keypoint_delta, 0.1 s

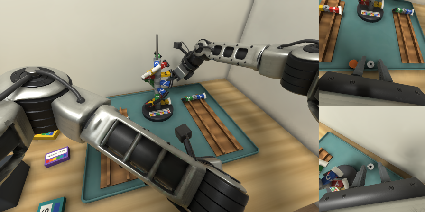R 43 350 569, -56 77 31, 49 0 87, 34. L 61 372 195, -6 76 64, 100 0 8, 34. Base. Head -12 42. Camera 429, 0 66 75, 100 0 0

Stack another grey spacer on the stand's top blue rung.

R485518502498499492492499495 L500500500 B500500500
